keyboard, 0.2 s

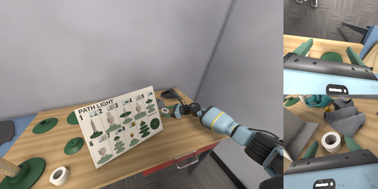R 183 521 530, -75 50 43, 50 0 87, 84. L -463 449 -6, 1 100 0, -98 1 -20, 110. Base. Head -12 34. Camera 1352, 0 56 83, 100 0 0

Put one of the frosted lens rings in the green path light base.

R> a8 f6 w5
